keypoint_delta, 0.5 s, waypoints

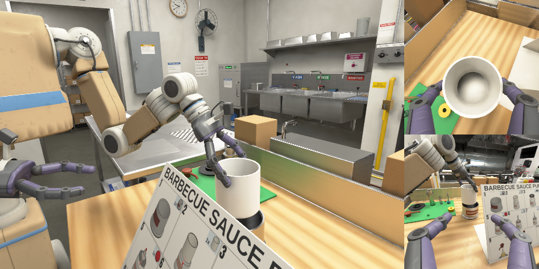R -241 198 412, 95 20 22, 22 0 -97, 75, tips 0 -46 146, 0 45 146. L 68 232 502, 52 80 -29, -49 1 -87, 98, tips 0 59 147, 0 -56 147. Camera 436, -1 28 96, 100 5 0

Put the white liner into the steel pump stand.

R500500500498500506501500497t500500500i500500500 L500507490505499509494501482t500485501i500523500
